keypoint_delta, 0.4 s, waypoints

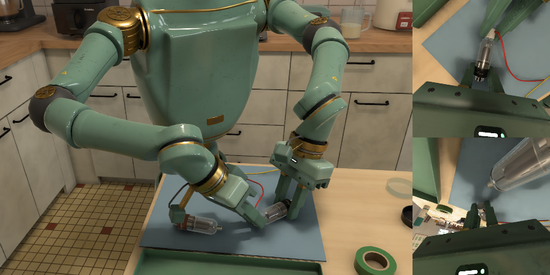R 81 462 508, 62 78 7, -51 34 79, 17. L 147 469 547, -24 96 -15, -54 0 84, 29. Camera 484, -1 49 87, 100 2 0

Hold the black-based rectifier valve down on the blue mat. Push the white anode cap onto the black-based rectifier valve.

R501500500504498493493504509 L502500500491499511505499489
